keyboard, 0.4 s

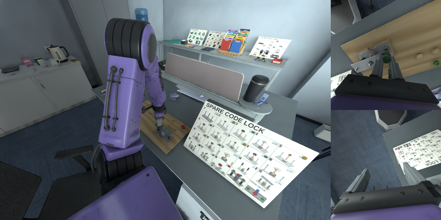R 433 165 9, 0 100 0, -56 0 83, 94. L -41 537 480, 0 100 0, -21 0 98, 19. Base. Head 56 42. Camera 626, 0 67 74, 100 0 0

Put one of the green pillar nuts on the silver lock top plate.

L> a1 s5 e48 x19
